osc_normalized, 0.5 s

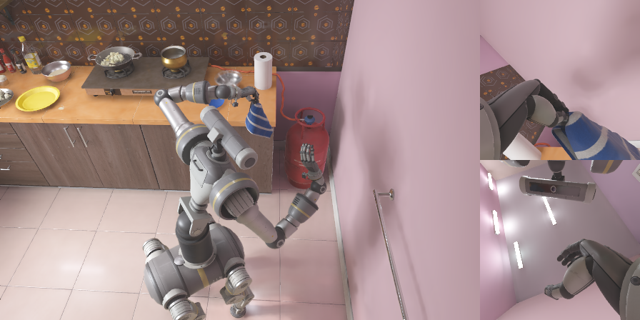R 596 -106 304, 46 58 68, -78 -10 61, 49, tips 13 9 104, 18 70 105, 3 70 105, -10 70 102, -22 69 93. L 592 322 288, 52 -8 -85, -85 9 -52, 0, tips 12 -32 105, 18 -40 105, 3 -39 106, -10 -39 102, -23 -40 92. Camera -198 -991 1421, 32 62 -71, 87 -49 -4

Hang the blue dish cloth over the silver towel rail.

[0.085, 0.179, -0.085, 0.255, 0.293, 0.423, -0.21, 0.000, 0.000, 0.000, 0.000, 0.000, 0.000, 0.000, 0.000, 0.000, 0.000, 0.000, 0.000, 0.000, 0.000, 0.000, 0.052, -0.337, 0.353, -0.009, -0.111, -0.067, 1.00, 0.000, 0.000, 0.000, 0.000, 0.000, 0.000, 0.000, 0.000, 0.000, 0.000, 0.000, 0.000, 0.000, 0.000, 0.000]
